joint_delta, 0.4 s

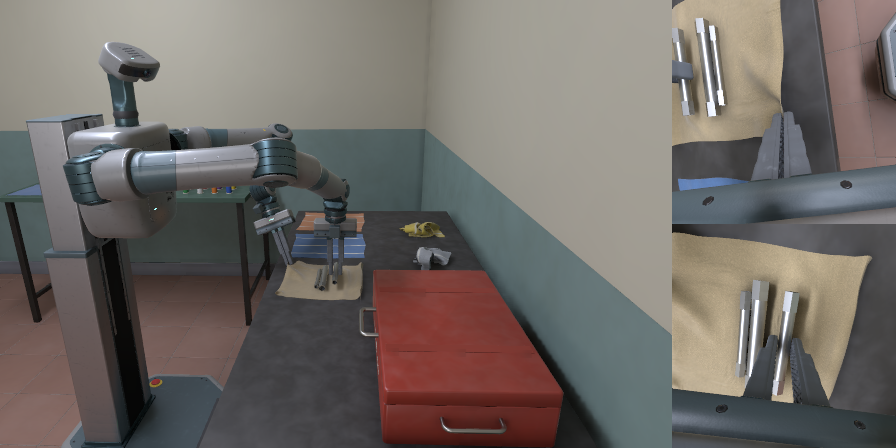R joints 97 3 -117 80 -77 65 -17, 629 48 35, -1 0 -100, 100 -2 0, 17. L joints 91 48 -122 140 -143 57 16, 469 146 22, 35 -31 -88, -93 0 -37, 2. Torso joints 658. Base. Camera 685 -1274 625, -4 95 -31, 100 4 -1

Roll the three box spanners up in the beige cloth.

R490498492506486487511483 L500500500500499500500501 B500500500
